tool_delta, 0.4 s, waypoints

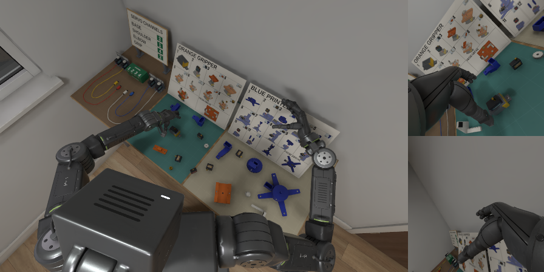R 242 656 398, -89 12 44, 40 -29 87, 81, tips 13 -10 103, 18 89 104, 3 90 105, -11 90 102, -24 88 86. L -193 935 523, -1 100 8, -63 6 -77, 81, tips 13 9 104, 20 -89 105, 5 -88 106, -9 -33 55, -18 -33 50. Base. Camera 1049, -3 90 43, 100 4 0

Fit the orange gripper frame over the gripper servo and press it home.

R500500500500500500500 L551542459543473527500t500501500i500500500m500499500r500500500l501500499 B500500500
